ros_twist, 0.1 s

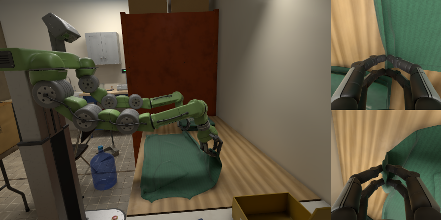R 773 -180 110, 36 10 -93, -89 -25 -37, 1, tips 18 -10 145, 18 6 144, -18 8 144, -18 -9 144. L 713 309 57, 21 0 -98, -98 1 -21, 0, tips 18 9 144, 18 -6 143, -18 -7 143, -18 7 143. Base. Camera 505 -934 533, 5 97 -25, 100 -6 -5

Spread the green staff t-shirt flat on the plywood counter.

right_twist: {linear: {x: -0.011, y: -0.002, z: 0.015}, angular: {x: -0.01, y: 0.01, z: -0.04}}
right_gripper: {position: 0.000}
right_thumb: {thumb_x: 0.000, thumb_y: 0.000, thumb_z: 0.000}
right_index: {index_x: 0.000, index_y: 0.000, index_z: 0.000}
right_middle: {middle_x: 0.000, middle_y: 0.000, middle_z: 0.000}
right_ring: {ring_x: 0.000, ring_y: 0.000, ring_z: 0.000}
left_twist: {linear: {x: -0.006, y: 0.000, z: 0.003}, angular: {x: 0.00, y: 0.00, z: 0.00}}
left_gripper: {position: 0.000}
left_thumb: {thumb_x: 0.000, thumb_y: 0.000, thumb_z: 0.000}
left_index: {index_x: 0.000, index_y: 0.000, index_z: 0.000}
left_middle: {middle_x: 0.000, middle_y: 0.000, middle_z: 0.000}
left_ring: {ring_x: 0.000, ring_y: 0.000, ring_z: 0.000}
cmd_vel: {linear: {x: 0.000, y: 0.000}, angular: {z: 0.00}}
